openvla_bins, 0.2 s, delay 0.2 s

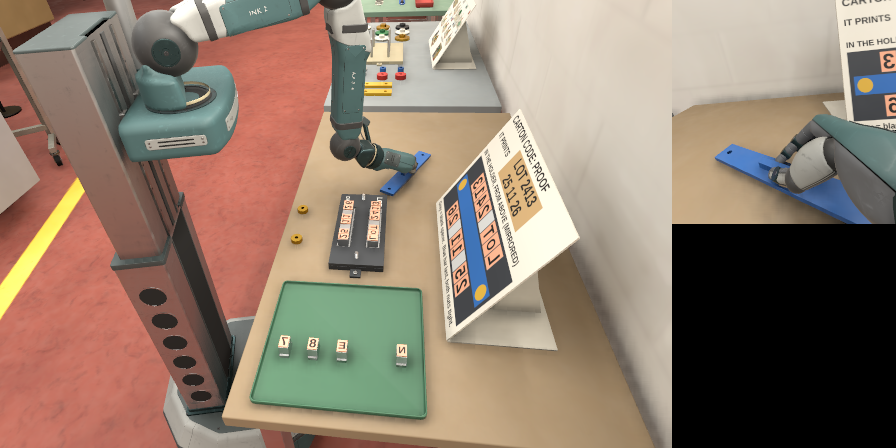R 200 -159 1193, 34 11 93, 90 24 -36, 1, tips 16 36 124, 16 58 126, 7 45 63. Base. Camera 671, -5 -77 -63

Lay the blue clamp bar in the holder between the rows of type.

128 128 128 108 112 124 0 128 128 128 128 128 128 128 128 128 128 128 128
